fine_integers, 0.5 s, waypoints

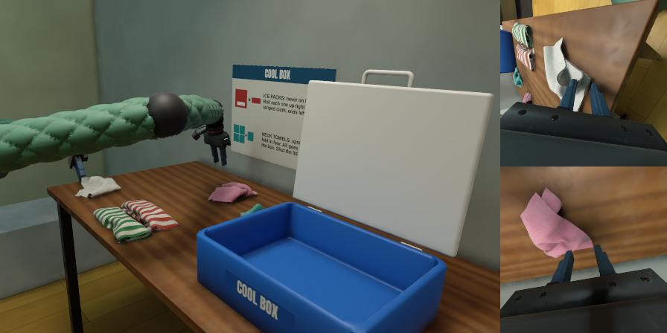R 978 -294 133, 21 0 -98, 10 99 2, 39. L 637 183 37, -14 -71 -69, 13 68 -72, 26. Camera -76 -1317 525, 74 61 -27, 64 -77 3
97845,-29371,13300,1560,29247,149,3914,63656,18349,3659,-2748,-28088,11942,2562

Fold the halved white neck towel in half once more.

97831,-29406,13300,1564,29248,142,3914,63294,17863,7897,-2872,-29483,8644,3462
